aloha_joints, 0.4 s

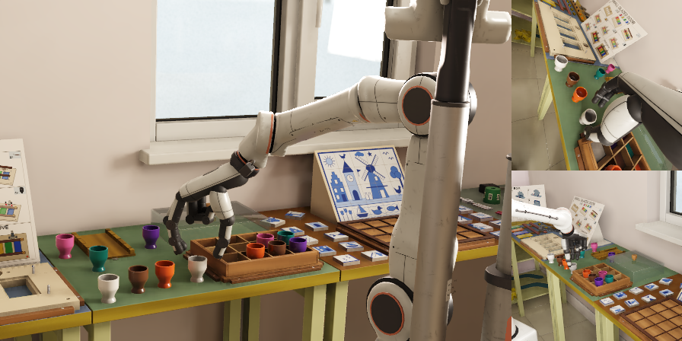R joints 8 -9 121 21 46 -66, 553 26 856, 3 1 -100, 90 43 3, 63, tips 22 25 177, 33 108 178, 9 109 178, -14 57 94, -31 55 84. Torso joints 281. Base. Camera -564 1143 1382, 64 -74 -22, -75 -66 4
[0.144, -0.160, 2.105, 0.364, 0.805, -1.154, 0.46, 0.022, 0.025, 0.177, 0.033, 0.108, 0.178, 0.009, 0.109, 0.178, -0.014, 0.057, 0.094, -0.031, 0.055, 0.084, 0.281, 0.000, 0.000, 0.000]

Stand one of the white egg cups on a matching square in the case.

[0.143, -0.140, 2.141, 0.419, 0.751, -1.189, 0.35, 0.021, 0.032, 0.177, 0.033, 0.098, 0.178, 0.009, 0.100, 0.178, -0.014, 0.057, 0.093, -0.030, 0.055, 0.084, 0.281, 0.000, 0.000, 0.000]
